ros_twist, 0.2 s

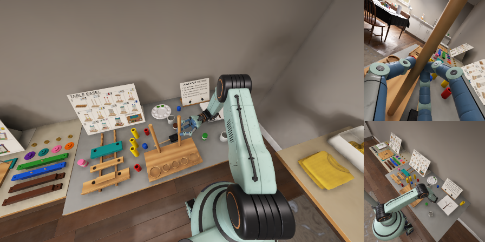R 410 89 969, -29 96 2, 96 29 -3, 9, tips 0 -24 147, 6 4 146, -5 4 146. Base. Head -17 53. Camera 40 188 1562, 58 -18 -79, -30 -96 0

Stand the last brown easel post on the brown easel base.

twist: {linear: {x: -0.003, y: -0.003, z: -0.001}, angular: {x: 0.00, y: 0.00, z: -0.30}}
gripper: {position: 0.000}
thumb: {thumb_x: 0.000, thumb_y: 0.000, thumb_z: 0.000}
index: {index_x: 0.000, index_y: 0.000, index_z: 0.000}
middle: {middle_x: 0.000, middle_y: 0.000, middle_z: 0.000}
cmd_vel: {linear: {x: 0.000, y: 0.000}, angular: {z: 0.00}}
head: {pan: 0.00, tilt: 0.00}
